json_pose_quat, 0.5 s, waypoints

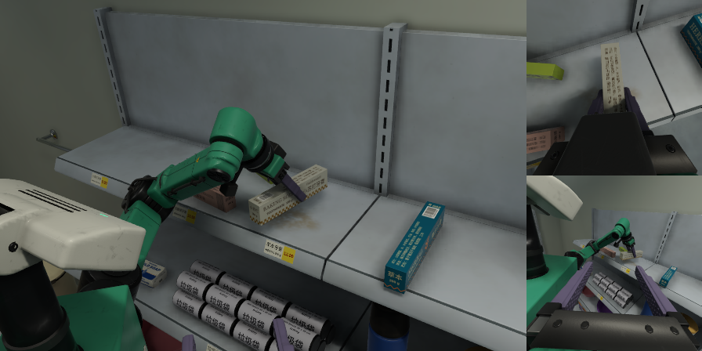R 267 -74 1450, 3 100 -7, 100 -3 3, 80. L 427 387 1318, 50 30 -81, 53 -85 0, 33. Camera 270 -378 1810, 11 86 -50, 98 -17 -7
{"right": {"position": [0.267, -0.074, 1.450], "rotation": [0.468, -0.518, -0.518, -0.495], "gripper": 0.080}, "left": {"position": [0.427, 0.387, 1.318], "rotation": [0.082, -0.916, -0.261, -0.294], "gripper": 0.033}}

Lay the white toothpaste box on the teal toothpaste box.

{"right": {"position": [0.264, -0.075, 1.450], "rotation": [0.468, -0.516, -0.518, -0.496]}, "left": {"position": [0.470, 0.347, 1.341], "rotation": [0.093, -0.906, -0.288, -0.297], "gripper": 0.023}}
